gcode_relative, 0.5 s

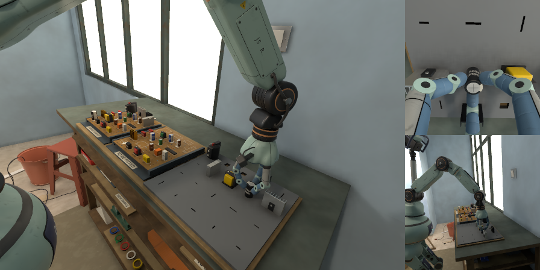R 491 -235 858, 0 -1 -100, 49 87 0, 21, tips 0 -17 146, 17 10 146, -16 9 147. Base. Camera 64 -404 1197, 69 59 -42, 68 -73 9

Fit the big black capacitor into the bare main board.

G91 G1 X-11.9 Y43.6 Z57.5 A0.0 B0.0 C-16.1 S6.0
